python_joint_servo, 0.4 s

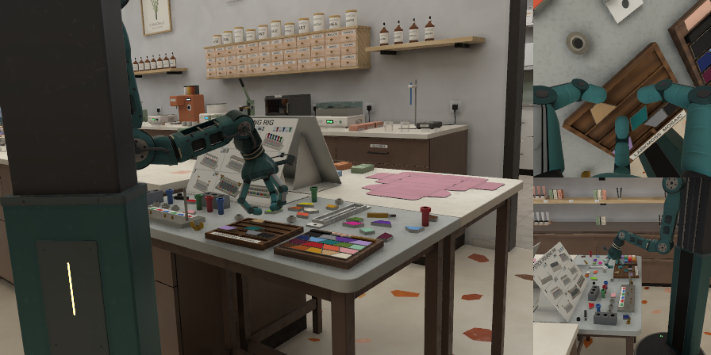R joints 56 -1 106 14 -74 127, 263 -311 47, -20 -24 -95, -97 18 16, 41, tips 0 -29 136, 25 14 136, -25 14 136. Torso joints 811. Base. Camera -947 -469 362, 97 13 -18, 13 -99 -5
arm.servo_j([0.985, -0.014, 1.845, 0.237, -1.289, 2.219])
arm.gripper.move(0.041)
arm.move_thumb(0.000, -0.029, 0.136)
arm.move_index(0.025, 0.014, 0.136)
arm.move_middle(-0.025, 0.014, 0.136)
torso.move(0.811)
base.move(0.000, 0.000, 0.000)

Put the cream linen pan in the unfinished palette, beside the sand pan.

arm.servo_j([0.848, 0.300, 1.432, 0.106, -1.145, 2.464])
